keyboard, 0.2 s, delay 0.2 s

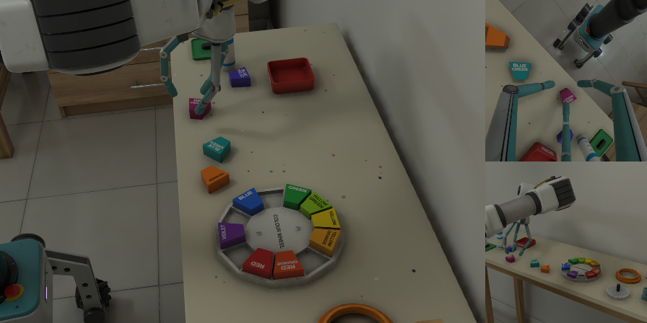R -130 671 962, -30 95 5, -37 -17 91, 54, tips 0 -34 200, 29 17 200, -29 17 199. Camera 1513, -4 65 76, 100 6 0

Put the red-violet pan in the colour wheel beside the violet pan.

> f5 w1
